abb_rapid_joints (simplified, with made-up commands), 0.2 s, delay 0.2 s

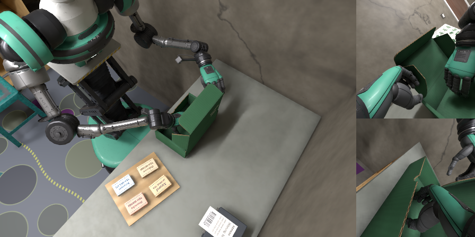R joints 41 21 -56 86 53 -51 -50, 512 35 819, 38 1 -93, 5 100 3, 52, tips 15 14 125, 21 80 125, 4 80 125, -13 80 122, -28 82 109. L joints 8 13 4 109 54 -54 -39, 544 170 941, 46 -31 -83, -68 47 -56, 22, tips 16 -27 125, 21 -64 125, 4 -65 125, -12 -65 121, -27 -67 109. Torso joints 299. Base. Camera 754 -345 1755, -28 38 -88, 80 61 1
T_ROB_R: MoveAbsJ [41.3,20.9,-55.6,85.8,53.1,-50.5,-49.9], v10, fine, tool0;
T_ROB_R: g_MoveTo 51.6;
T_ROB_R: Set_thumb [14.7,13.7,124.5];
T_ROB_R: Set_index [21.2,80.3,125.1];
T_ROB_R: Set_middle [3.6,80.4,125.5];
T_ROB_R: Set_ring [-12.9,80.4,121.5];
T_ROB_R: Set_little [-27.8,82.4,109.2];
T_ROB_L: MoveAbsJ [8.3,12.9,4.2,109.0,54.3,-54.2,-39.1], v10, fine, tool0;
T_ROB_L: g_MoveTo 22.3;
T_ROB_L: Set_thumb [15.8,-27.5,124.7];
T_ROB_L: Set_index [20.5,-64.4,125.1];
T_ROB_L: Set_middle [4.0,-65.1,124.9];
T_ROB_L: Set_ring [-12.3,-65.4,121.3];
T_ROB_L: Set_little [-27.0,-67.3,109.2];
Set_torso [298.7];
Set_base [0.0,0.0,0.0];

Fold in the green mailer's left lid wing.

T_ROB_R: MoveAbsJ [41.1,20.1,-56.4,83.5,53.2,-50.1,-50.9], v60, fine, tool0;
T_ROB_R: g_MoveTo 60.4;
T_ROB_R: Set_thumb [18.1,11.8,124.7];
T_ROB_R: Set_index [25.1,92.2,125.3];
T_ROB_R: Set_middle [3.6,79.7,124.7];
T_ROB_R: Set_ring [-12.8,80.6,121.5];
T_ROB_R: Set_little [-27.7,82.3,109.2];
T_ROB_L: MoveAbsJ [10.3,12.2,2.2,107.2,52.6,-53.5,-38.2], v40, fine, tool0;
T_ROB_L: g_MoveTo 25.9;
T_ROB_L: Set_thumb [15.4,-27.7,124.6];
T_ROB_L: Set_index [21.2,-69.4,125.8];
T_ROB_L: Set_middle [4.0,-66.4,125.4];
T_ROB_L: Set_ring [-12.3,-66.5,121.3];
T_ROB_L: Set_little [-27.1,-67.5,109.2];
Set_base [0.0,-0.2,0.0];
